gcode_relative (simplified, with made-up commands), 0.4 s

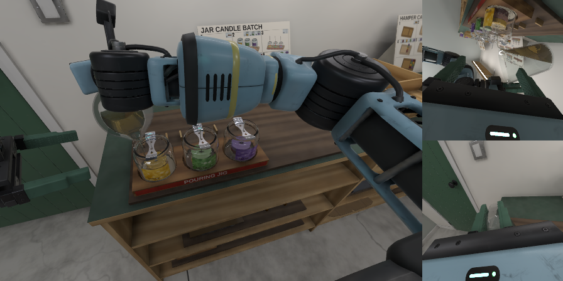R 656 93 261, 92 33 -20, 34 -94 0, 22. L 487 151 173, 36 -90 -25, 93 37 0, 108. Base. Head -16 42. Camera 212 -23 404, 71 -20 -68, -28 -96 0

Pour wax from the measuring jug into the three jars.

T1 G91 G1 X-0.6 Y-0.6 Z0.9 A0.5 B-0.6 C0.0 S0.3
